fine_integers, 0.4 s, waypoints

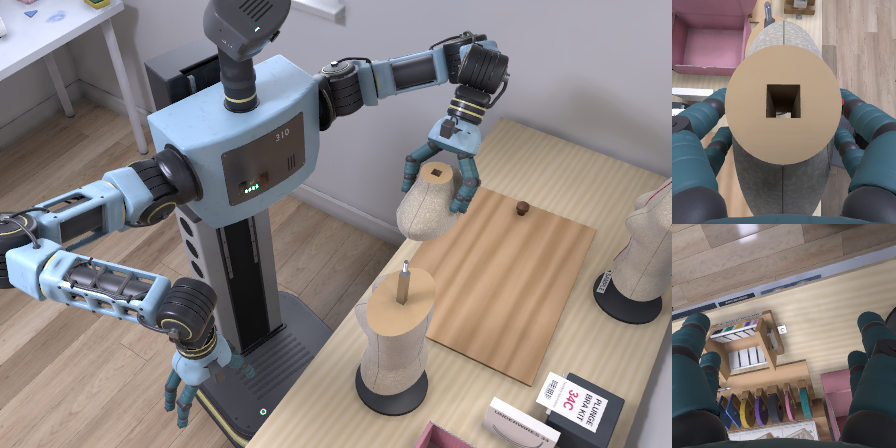R 409 -346 1053, 0 0 -100, 0 100 0, 112, tips 19 -66 131, 19 66 131, -19 66 131, -19 -66 131. L 451 113 1223, 18 -61 -77, -95 -30 1, 72, tips 19 43 131, 19 -45 131, -19 -51 132, -19 50 131. Base. Camera 924 -525 1996, -51 45 -74, 66 75 0
40934,-34570,105257,-23,-31398,22,11170,1858,-6584,13116,1857,6568,13122,-1857,6568,13122,-1857,-6568,13122,45136,11296,122319,21176,-15534,7498,7202,1896,4349,13083,1857,-4472,13125,-1857,-5149,13154,-1857,5047,13140,0,0,0

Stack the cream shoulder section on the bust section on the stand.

40912,-34614,105264,-22,-31407,1,11170,1858,-6583,13117,1857,6567,13122,-1857,6567,13122,-1857,-6567,13122,49385,2083,125298,20833,-15835,7463,5725,1879,1644,12695,1857,-169,12097,-1857,-771,12620,-1857,623,12508,-12,-4,-1
